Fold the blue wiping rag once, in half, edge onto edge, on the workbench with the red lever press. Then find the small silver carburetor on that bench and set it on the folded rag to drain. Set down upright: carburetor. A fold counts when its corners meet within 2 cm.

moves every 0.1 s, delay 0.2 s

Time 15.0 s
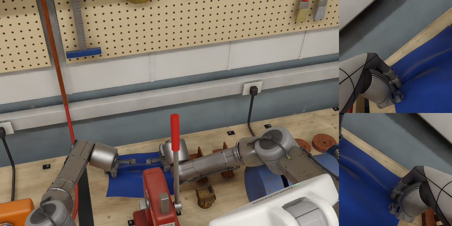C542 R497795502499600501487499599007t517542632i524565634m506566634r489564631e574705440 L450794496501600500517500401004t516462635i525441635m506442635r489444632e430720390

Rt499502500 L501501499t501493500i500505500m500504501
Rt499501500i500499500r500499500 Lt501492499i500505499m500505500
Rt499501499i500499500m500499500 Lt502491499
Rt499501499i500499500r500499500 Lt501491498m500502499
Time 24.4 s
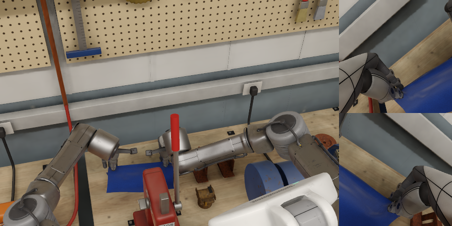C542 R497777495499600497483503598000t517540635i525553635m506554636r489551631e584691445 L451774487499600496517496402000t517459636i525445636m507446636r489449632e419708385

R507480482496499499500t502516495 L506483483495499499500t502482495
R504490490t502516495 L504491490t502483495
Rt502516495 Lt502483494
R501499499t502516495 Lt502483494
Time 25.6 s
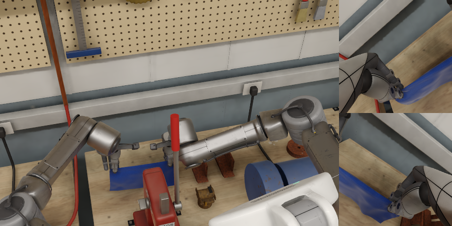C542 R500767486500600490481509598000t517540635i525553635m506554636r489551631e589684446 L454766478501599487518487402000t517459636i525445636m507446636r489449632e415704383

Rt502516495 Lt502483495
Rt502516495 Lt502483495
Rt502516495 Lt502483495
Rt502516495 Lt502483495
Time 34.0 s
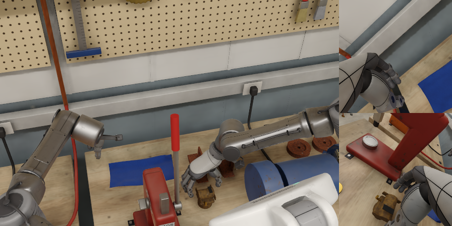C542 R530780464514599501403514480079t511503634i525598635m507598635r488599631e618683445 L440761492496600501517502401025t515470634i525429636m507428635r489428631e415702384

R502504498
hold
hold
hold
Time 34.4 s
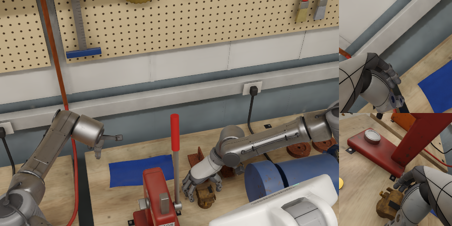C542 R530783464514599501403514480079t511503634i525598635m507598635r488599631e618684445 L440761492496600501517502401025t515470634i525429636m507428635r489428631e415702384

Rt500502500i500496500m500496500r500497500
Rt501504500i500494500m500495500r500495500
Ri500494500m500495500r500495500
Rt501504500i500494500m500495500r500495500
Rt501504500i500495500m500495500r500495500
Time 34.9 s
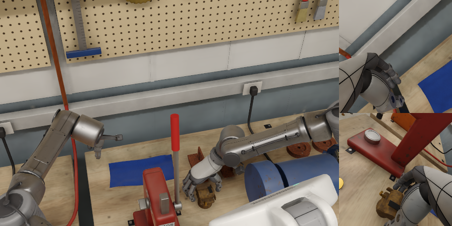C542 R530783464514599501403514480071t511506634i525593635m507594635r488595631e618684445 L440761492496600501517502401025t515470634i525429636m507428635r489428631e415702384

Rt501504500i500495500m500495500r500495500
Rt501504500i500495500m500495500r500495500
Rt501504500i500495500m500495500r500495500
Rt501504500i500495500m500495500r500495500
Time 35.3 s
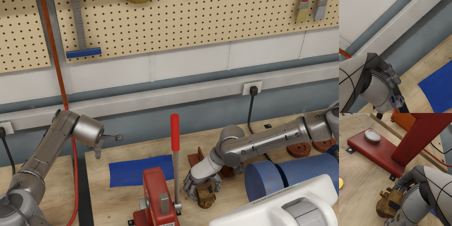C542 R530783464514599501403514480060t512511634i525586635m507587635r489588631e618684445 L440761492496600501517502401025t515470634i525429636m507428635r489428631e415702384

Rt501504500i500495500m500495500r500495500
Rt501504500i500495500m500495500r500495500
Rt500506500i500498500m500499500r500494500
Rt501517498i499493499m500497499r500496500
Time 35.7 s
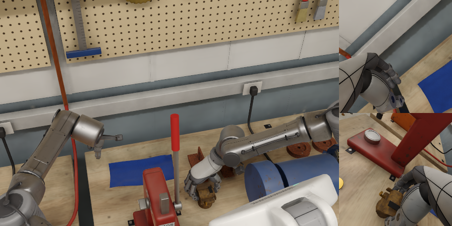C542 R530783464514599501403514480052t513514634i525581635m507582636r489582631e618684445 L439761492496600501517502401025t515470634i525429636m507428635r489428631e415702384

Rt502528495i499487497m500494498
Rt502529494i499485497m500492498
Rt502530493i499482496m499489497r500499500
Rt502529493r500497500
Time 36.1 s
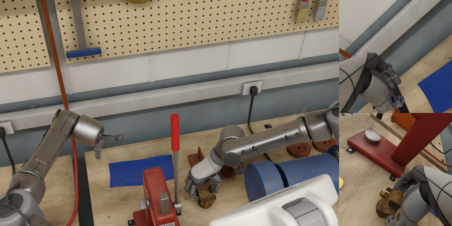C542 R530783464514599501403514480049t513517634i525581635m507583635r489578631e618684445 L440761492496600501517502401025t515470634i525429636m507428635r489428631e415702384

Rt502529493
Rt502529493
R499498499t502529494
R497494500t502529494
R496487501500499500500t502529494
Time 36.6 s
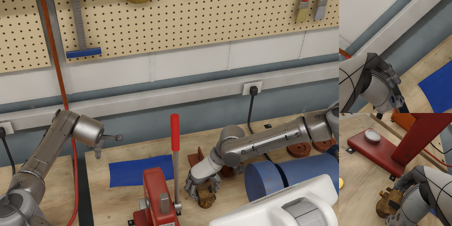C542 R530783464514599501403514480049t513517634i525581635m506583635r489575631e618684445 L440761492496600501517502401025t515470634i525429636m507428635r489428631e415702384

R497478501t502529493
R498475500t502529493
R499477499t502529493
R500485499t502529494m500489497
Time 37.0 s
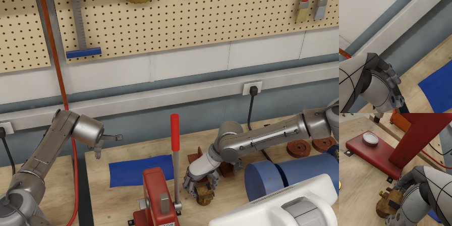C542 R528777465514599501403514479049t513517634i525581635m506583635r489575631e618681445 L439761492496600501517502401025t515470634i525429636m507428635r489428631e415702384

R500493499t502529494
Rt502529494
Rt502529493
Rt502529493
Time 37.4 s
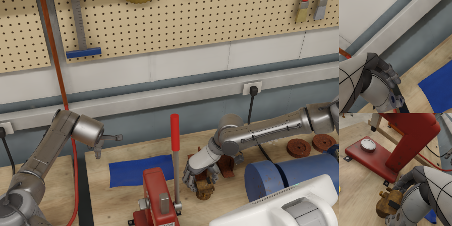C542 R528772465514599501403514479049t513517634i525581635m507583635r489575631e618679445 L440761492496600501517502401025t515470634i525429636m507428635r489428631e415702384

R497499501500502500500t502529494
R489499507500505500500t502529494
R479500516500510499500t502529494e475502504
R470500524501514499500t502529494e465503506
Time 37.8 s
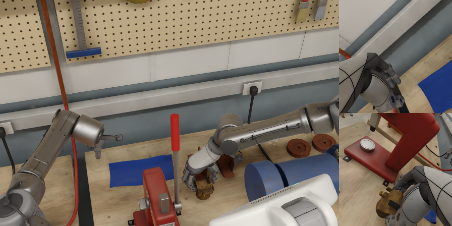C542 R527773466514599501403514481049t513517634i525581635m507583635r489575631e616679445 L440761492495600501517502401025t515470634i525429636m507428635r489428631e415702384

R464501527501516500500t502529493e461506505
R463501527501517500500t502529493e459510503 Le503503502
R462499527501517500500t501529494e456510501
R462498527501517501500t501529494e454510499
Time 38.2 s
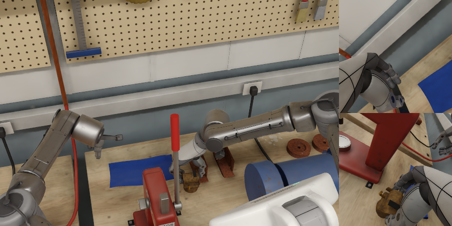C542 R513774476515599497401515501049t513517634i525581635m507583635r489575631e601681447 L439761492496600501517502401025t515470634i525429636m507428635r489428631e415702384

R460498528501517501500t501529494e449513496
R458498529502517501500t501529493
R458499528502517500500t501529493
R461501526502516500500t501529494
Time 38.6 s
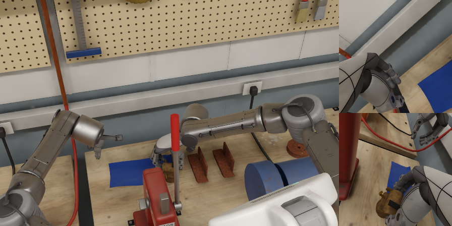C542 R496774488514599493405515526049t513517634i525581635m507583635r489575631e580685445 L439761492495600501517502401025t515470634i525429636m507428635r489428631e415702384

R469505520502514501500t501529494
R481510512502510501500t501529494
R493514505501505500500t501529494
R500516501501502500500t501529493
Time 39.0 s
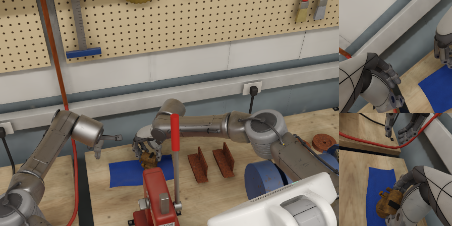C542 R480776498512599491412515546049t513517634i525581635m507583635r489575631e559694437 L439761492496600501517502401025t515470634i525429636m507428635r489428631e415702384

R503514498t501529493
R503508497t501529494
R503503496t501529494
Rt501529494
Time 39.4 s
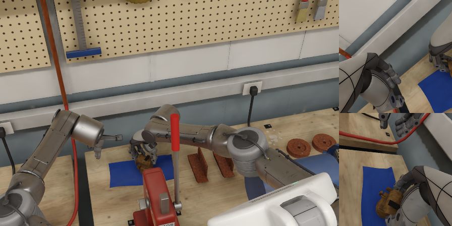C542 R478783500512599491414515548049t513517634i525581635m507583635r489575631e552701432 L439761492496600501517502401025t515470634i525429636m507428635r489428631e415702384

Rt501529494i498482496
Rt501529494
Rt501529494
R503498496t501529493
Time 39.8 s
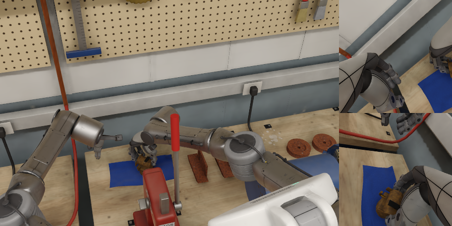C542 R478783500512599492414515549049t513517634i525581635m507583635r489575631e551702431 L439761492496600501517502401025t515470634i525429636m507428635r489428631e415702384

Rt501529493
Rt501529493
Rt501529494
Rt501526495i498484497m500490498
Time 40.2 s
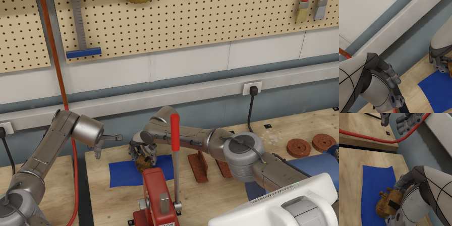C542 R478783500512599491414515549049t513517634i525581635m507582635r489575631e551702431 L439761492496600501517502401025t515470634i525429636m507428635r489428631e415702384

Rt500512499i499493499m500496499
Rt500500499i501500500m499500500
Rt500499500i500501500m500501500r500501500
Ri500501500m500501500
R504498495t500501500i500501500m500501500r500502500
Rt500499500i500502500m500502500r500503500
